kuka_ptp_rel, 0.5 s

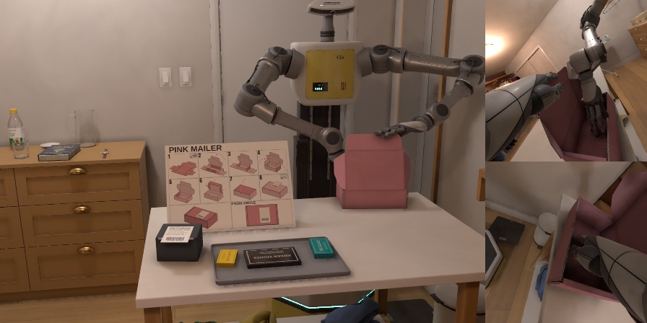R joints 64 38 -95 105 54 -45 21, 537 -32 17, -7 -23 -97, 32 92 -24, 40, tips 30 105 101, 29 155 105, 4 166 109, -19 153 109. L joints 55 73 -89 118 30 7 35, 556 147 186, 18 -44 -88, -33 81 -48, 42, tips 30 -104 101, 29 -155 104, 5 -170 105, -19 -157 105. Torso joints 804. Base. Camera 2360 -525 633, -97 6 -25, 6 100 -2

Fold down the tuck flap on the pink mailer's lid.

R: PTP_REL {A1 0.03, A2 -0.06, A3 0.00, A4 -0.15, A5 0.16, A6 0.03, A7 -0.13}
R: GRIP(24.7)
R: SET_middle({middle_x 0.7, middle_y 0.7, middle_z -1.2})
L: PTP_REL {A1 -8.91, A2 -3.84, A3 7.14, A4 -4.38, A5 -4.82, A6 -0.17, A7 -8.59}
L: GRIP(38.0)
L: SET_middle({middle_x -1.0, middle_y 4.0, middle_z 3.2})
